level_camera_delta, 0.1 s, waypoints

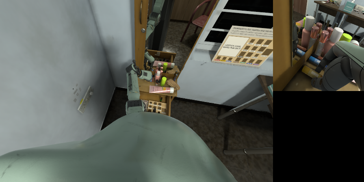R 91 838 649, 2 94 33, 100 0 -6, 5, tips 19 39 148, 21 74 150, 8 53 78, -14 50 70. Base. Camera 1005, 0 86 51, 100 0 0

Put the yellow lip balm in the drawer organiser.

R492493490500479500495t502508498i501492498m500500500r500499501 B500500500
